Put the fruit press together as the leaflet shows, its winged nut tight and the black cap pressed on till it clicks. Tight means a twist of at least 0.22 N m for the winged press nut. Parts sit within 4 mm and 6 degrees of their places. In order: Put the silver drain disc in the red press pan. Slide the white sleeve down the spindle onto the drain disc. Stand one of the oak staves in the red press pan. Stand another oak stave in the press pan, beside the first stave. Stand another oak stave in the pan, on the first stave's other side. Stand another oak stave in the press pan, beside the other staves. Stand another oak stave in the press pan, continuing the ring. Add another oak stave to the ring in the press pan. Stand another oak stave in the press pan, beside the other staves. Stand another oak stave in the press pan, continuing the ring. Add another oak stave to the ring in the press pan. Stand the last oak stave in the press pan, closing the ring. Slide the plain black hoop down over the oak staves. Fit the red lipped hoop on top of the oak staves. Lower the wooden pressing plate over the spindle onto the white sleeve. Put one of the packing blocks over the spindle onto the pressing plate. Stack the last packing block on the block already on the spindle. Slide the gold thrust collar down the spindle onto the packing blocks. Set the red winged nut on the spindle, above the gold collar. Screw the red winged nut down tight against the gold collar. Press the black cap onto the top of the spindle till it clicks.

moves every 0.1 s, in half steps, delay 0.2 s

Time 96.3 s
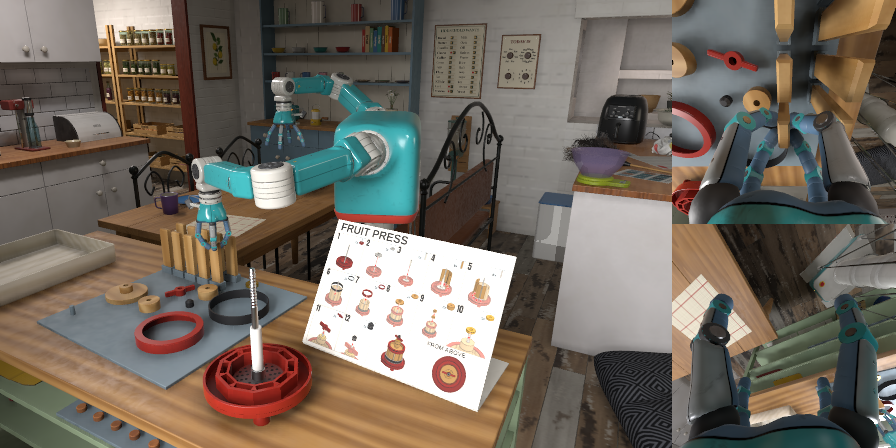C518 R452574736500600500485500401126t500427623i572500623m500572623r428500623e505523785 L417619577500600500479500598014t500514622i514500622m500486622r486500622e466563524

hold
L502492501
L502470501
L503444497
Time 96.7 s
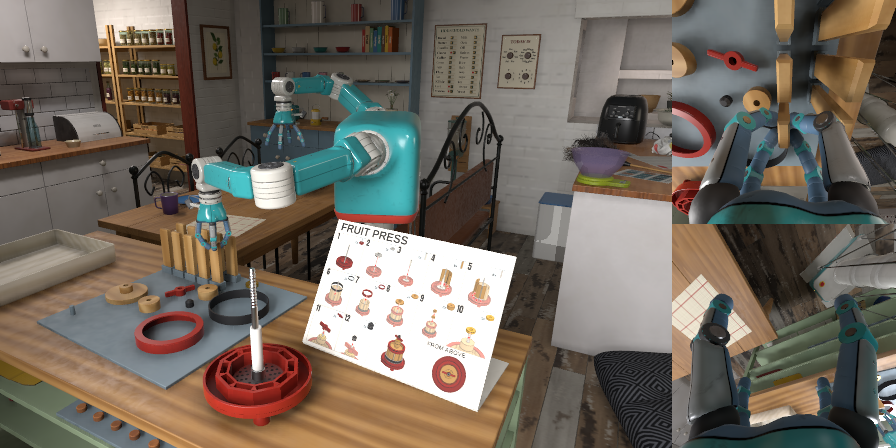C518 R452574736500600500485500401126t500427623i572500623m500572623r428500623e505523785 L417619577500600500479500598014t500514622i514500622m500486622r486500622e466563524

L510430478500496500500
L523430457500492500500
L534448431500488500500
L544466411500484500500
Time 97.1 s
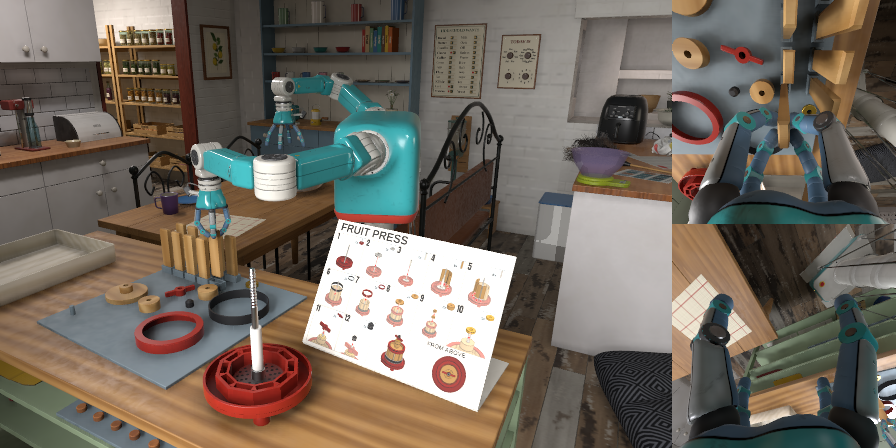C518 R452574736500600500485500401126t500427623i572500623m500572623r428500623e505523785 L418607574500600500478500597014t500514622i514500622m500486622r486500622e468558522

L549474402500484500500
L549476402498484499500
L547474401498482499500
L547476401500482500500
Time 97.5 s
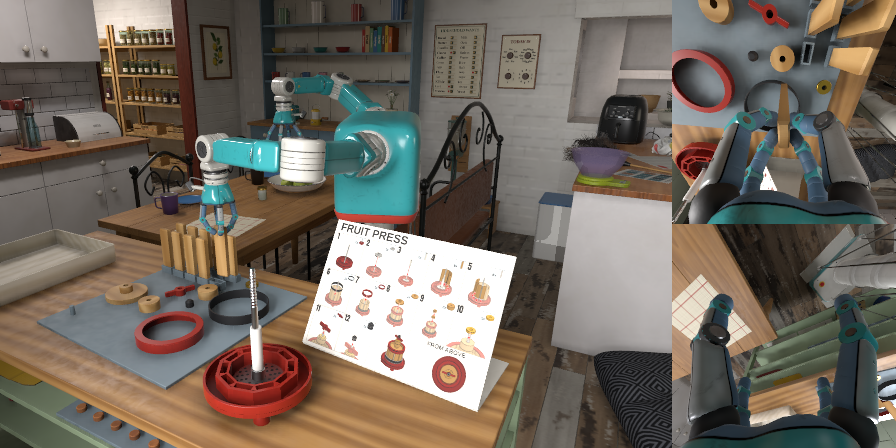C518 R452574735500600500485500401126t500427623i572500623m500572623r428500623e505523785 L427600555500600500467500594014t500514622i514500622m500486622r486500622e484546513

L547476401500482500500
L549476400500482500500
L549474402498482499500e567436519
L547474401498482499500e557452518
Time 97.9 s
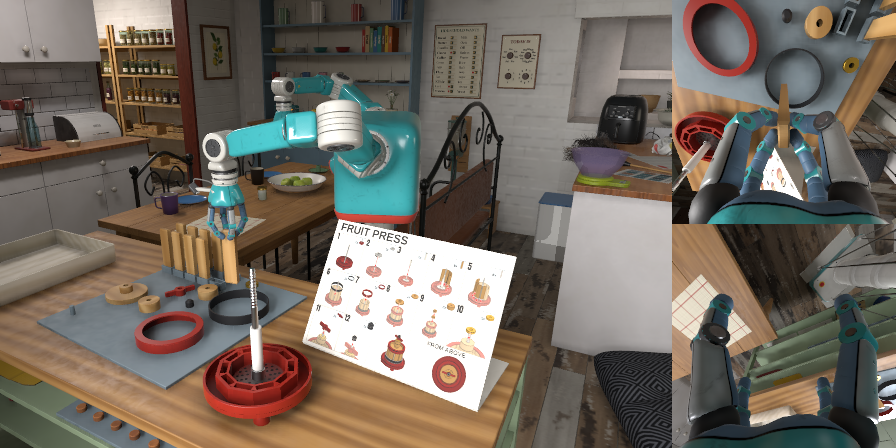C518 R452574735500600500485500401126t500427623i572500623m500572623r428500623e505523785 L438596534500600500454500589014t500514622i514500622m500486622r486500622e503529511

L547476401500482500500
L547476399500482500500
L549476402498484499500
L547476401498484499500
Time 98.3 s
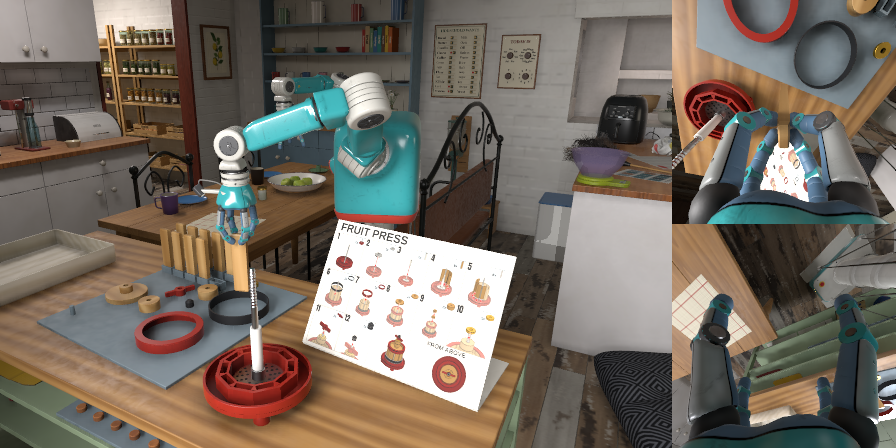C518 R452574735500600500485500401126t500427623i572500623m500572623r428500623e505523785 L448591513500600500442500582014t500514622i514500622m500486622r486500622e516517516

L547476401500482500500
L546476403500482500500
L549476402499482498500
L549476402499482498500
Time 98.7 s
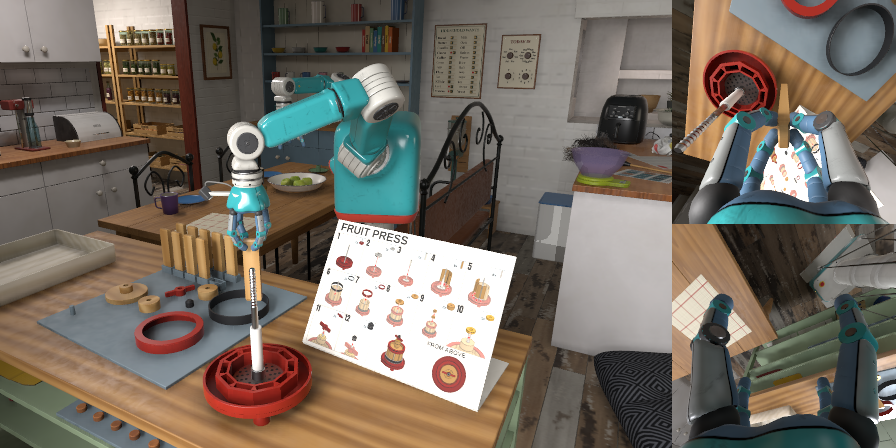C518 R452574736500600500485500401126t500427623i572500623m500572623r428500623e505523785 L457587494500600500433499575014t500514622i514500622m500486622r486500622e522513519

L547478401500482500500
L546478403500482500500
L546478403498482499500
L544484402498482499500
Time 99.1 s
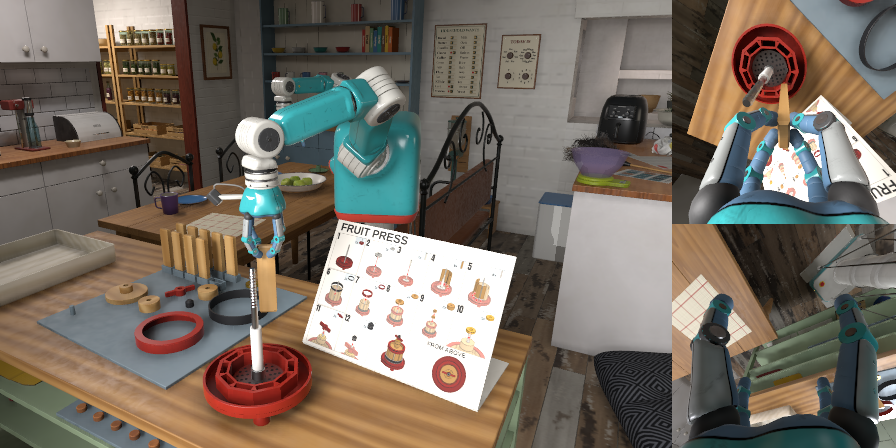C518 R452574736500600500485500401126t500427623i572500623m500572623r428500623e505523785 L467582473500600500424500565014t500514622i514500622m500486622r486500622e522514518

L523514411500480500500
L499548423500476500500
L475576447498478499500
L463586471498482499500
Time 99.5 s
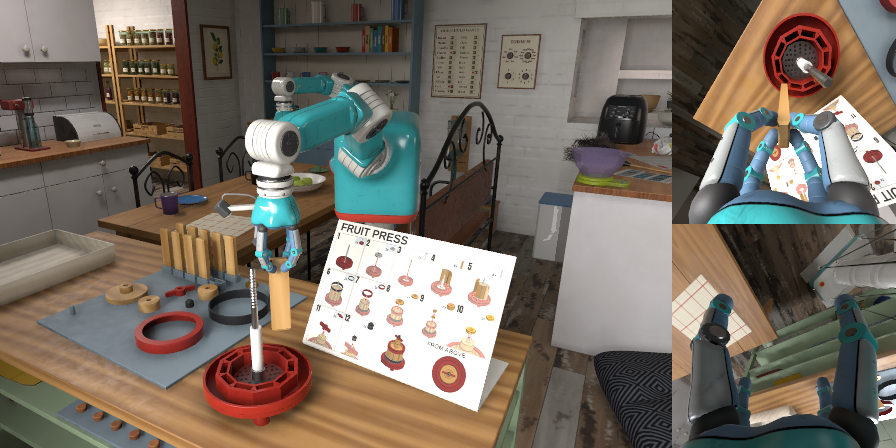C518 R452574736500600500485500401126t500427623i572500623m500572623r428500623e505523785 L476583451500600501414499551014t500514622i514500622m500486622r486500622e515522513

L471578485498488499500
L485566494
L497536497
hold
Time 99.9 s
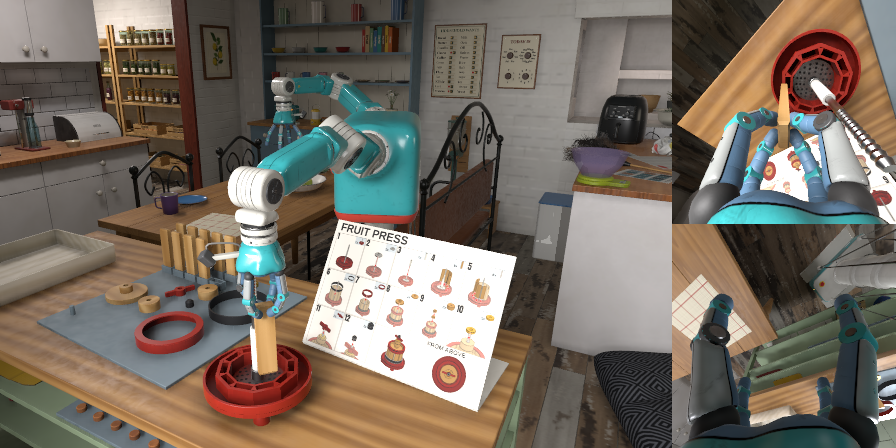C518 R452574736500600500485500401126t500427623i572500623m500572623r428500623e505523785 L469600444500600500409500541014t500514622i514500622m500486622r486500622e502537509

hold
hold
hold
L498506508
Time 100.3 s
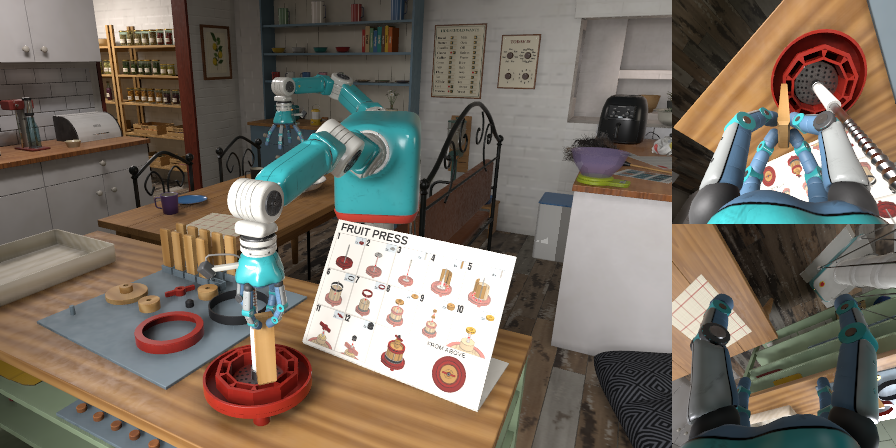C518 R452574736500600500485500401126t500427623i572500623m500572623r428500623e505523785 L469603444500600500409500541014t500514622i514500622m500486622r486500622e501539508

L494512515501500502500
L495516511
L499516504
L502520501
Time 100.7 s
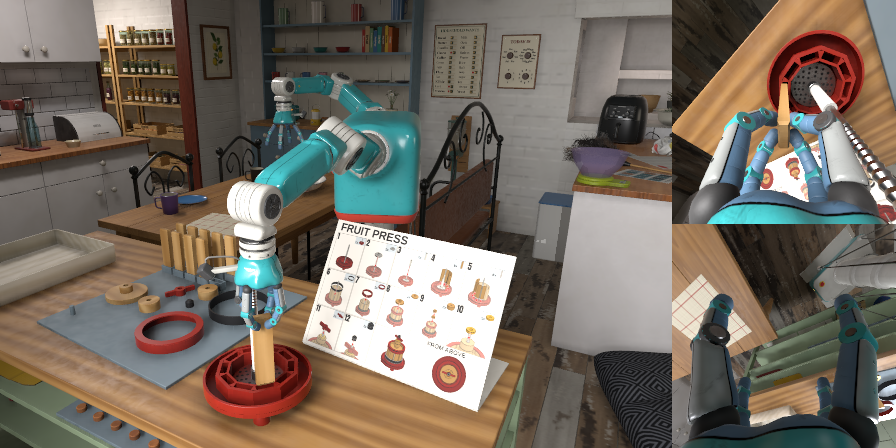C518 R452574736500600500485500401126t500427623i572500623m500572623r428500623e505523785 L468605446499600500409499541014t500514622i514500622m500486622r486500622e502538509

L502524501
L500528500
L500526500
L500516500
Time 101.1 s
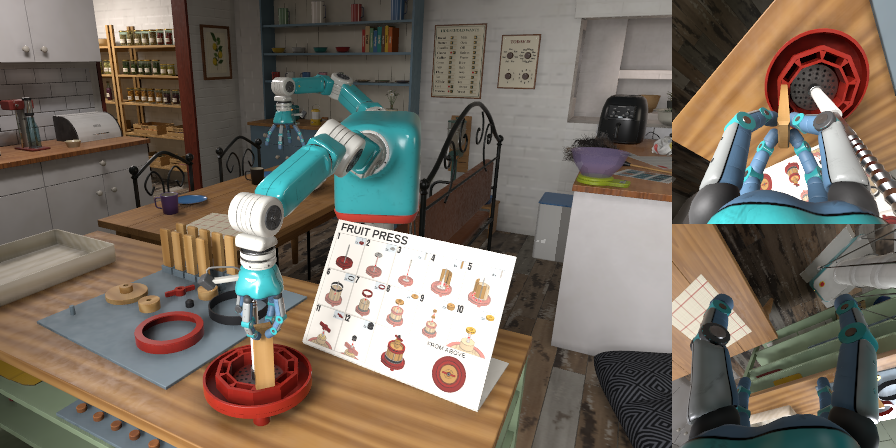C518 R452574736500600500485500401126t500427623i572500623m500572623r428500623e505523785 L468611446499600501409499541014t500514622i514500622m500486622r486500622e502539508

L502504501
hold
hold
Lt500490495i485500492m500516492r515500492
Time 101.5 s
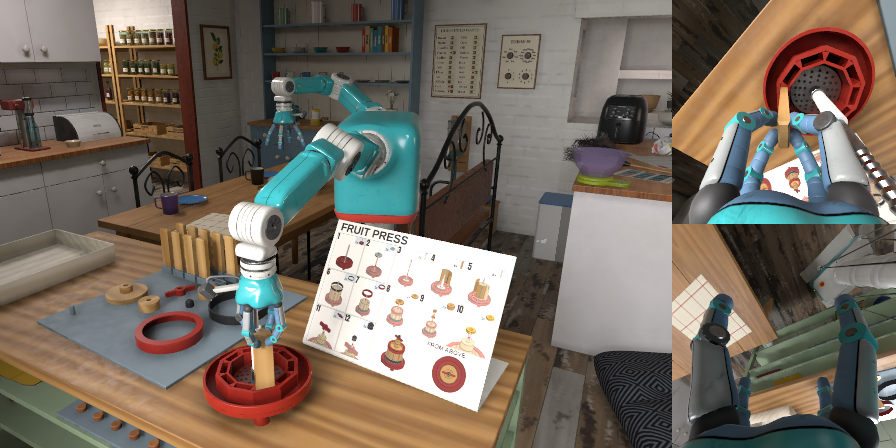C518 R452574735500600500485500401126t500427623i572500623m500572623r428500623e505523785 L468614446499600501409499541014t500514622i514500622m500486622r486500622e501541508

Lt500496499i495500498m500506498r505500498
Lt500501500i501500500m500499500r499500500
Lt500502500i502500500m500498500r498500500
Lt500503499i503500499m500497499r497500499
L500498500t500504500i504500500m500496500r496500500
Lt500506500i506500500m500494500r494500500
Li505500501r495500501
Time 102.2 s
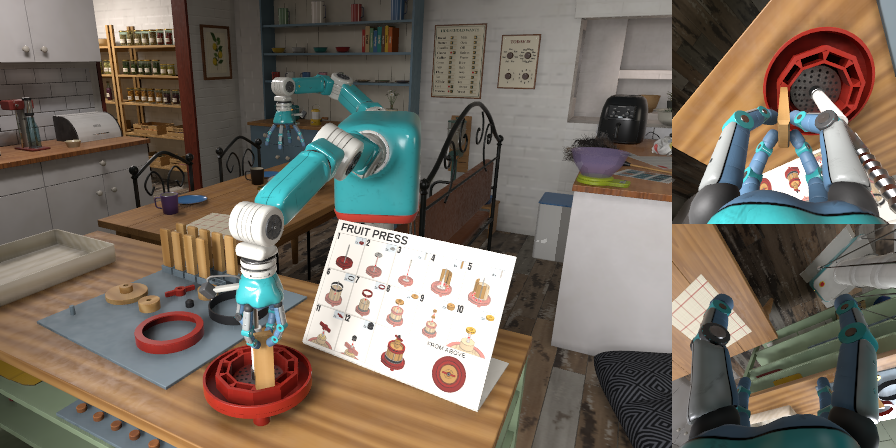C518 R452574735500600500485500401126t500427623i572500623m500572623r428500623e505523785 L468614446499600500409499541020t500517623i517500622m500483623r483500622e501541508

Li503500501
hold
hold
hold
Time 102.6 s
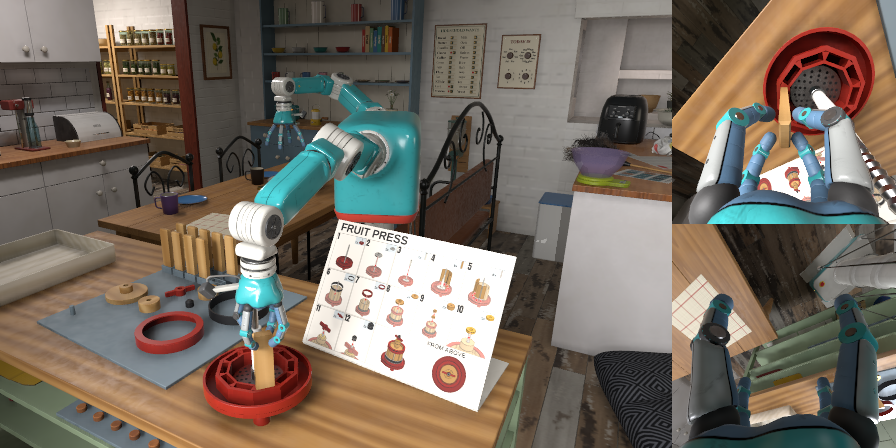C518 R452574736500600500485500401126t500427623i572500623m500572623r428500623e505523785 L468614446499600500409499541031t500522623i522500623m500478623r478500623e501541508

L502494501
L502472501
L502444499
L512420495500502500500
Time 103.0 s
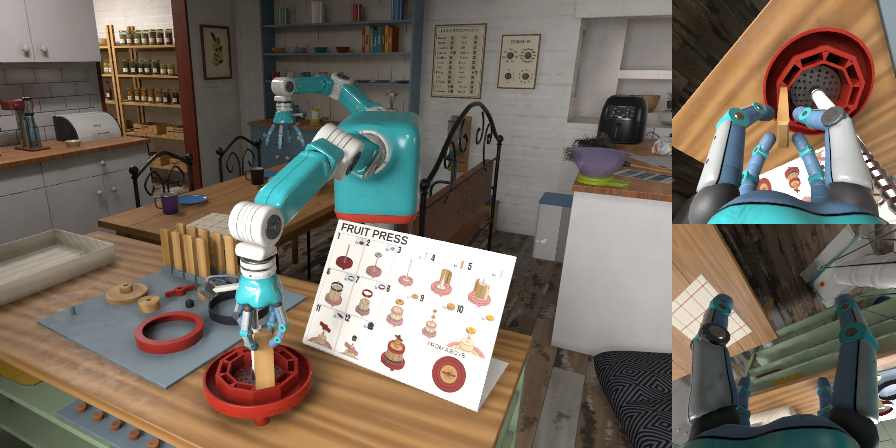C518 R452574735500600500485500401126t500427623i572500623m500572623r428500623e505523785 L468613446499600501409499541032t500522623i523500623m500477623r478500623e501541508

L521406491500506500500
L530398498500512500500
L536398512500514500500
L532402534500518500500
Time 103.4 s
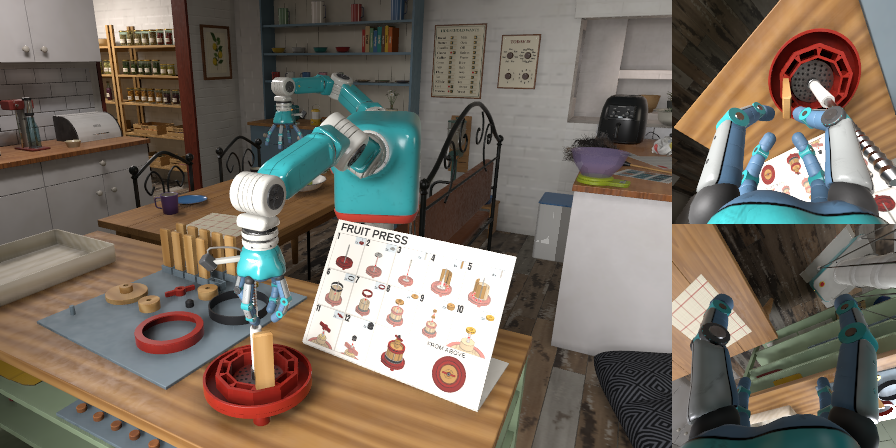C518 R452574736500600500485500401126t500427623i572500623m500572623r428500623e505523785 L469601446499600500409499542032t500522623i523500623m500477623r478500623e504535509

L520414555500522500500e568432524
L496450580500522500500e567442527
L476488597500520500500e556450529
L466512605501518498500e540462526
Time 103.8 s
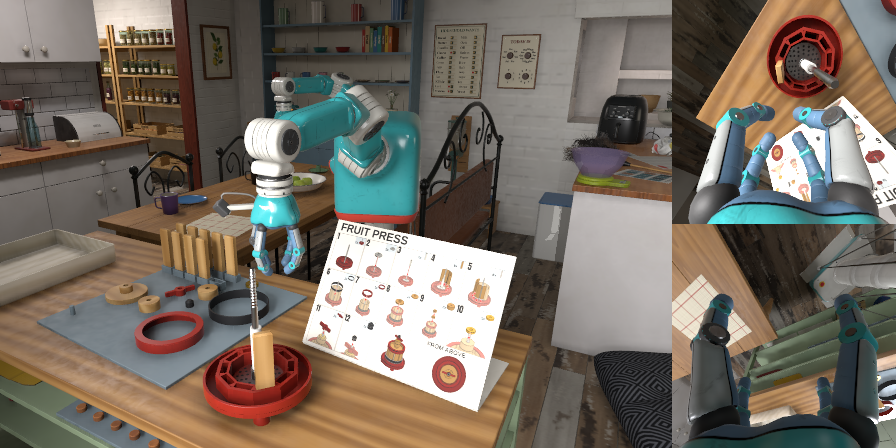C518 R452574735500600500485500401126t500427623i572500623m500572623r428500623e505523785 L476580450499600500415499553032t500522623i523500623m500477623r478500623e515521513

L462520606502516501500
L462524604502516501500
L463522602500516500500
L462522604500516500500
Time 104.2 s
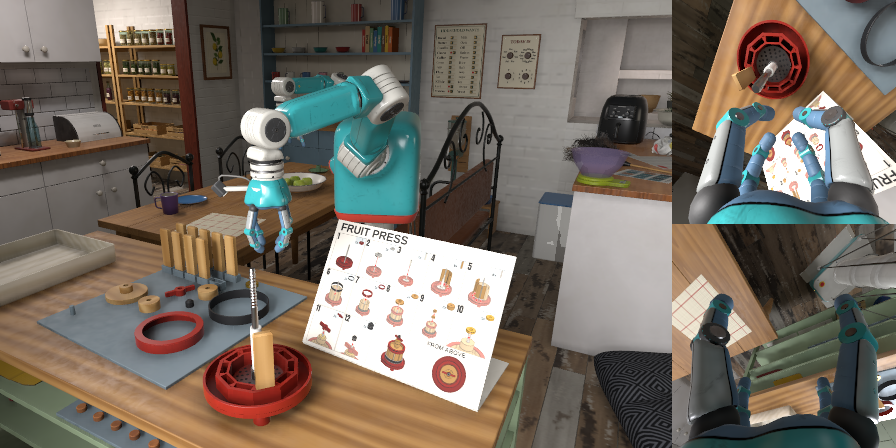C518 R452574736500600500485500401126t500427623i572500623m500572623r428500623e505523785 L469579474500600500425500566032t500522623i523500623m500477623r478500623e525513519

L462522604502516501500
L462524606502516501500
L463524602502516501500
L462522604502516501500
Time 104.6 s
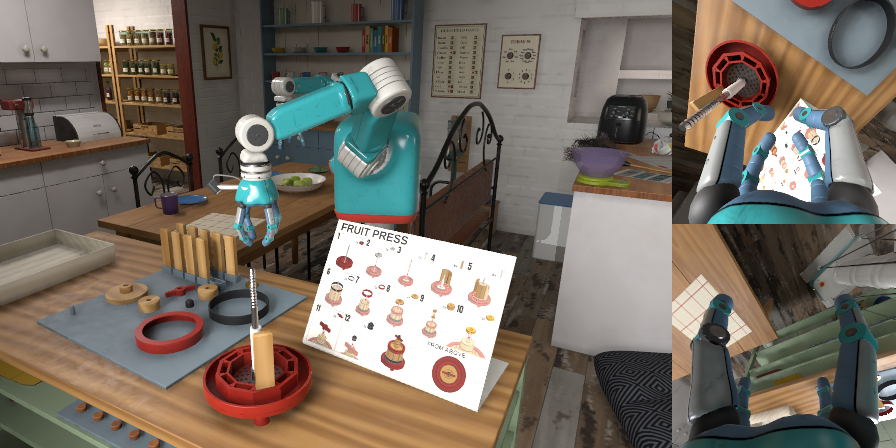C518 R452574736500600500485500401126t500427623i572500623m500572623r428500623e505523785 L462583493500600499432500573032t500522623i523500623m500477623r478500623e526510521

L462522604502516501500
L463522602500516500500
L462522604500516500500
L462522604502516501500
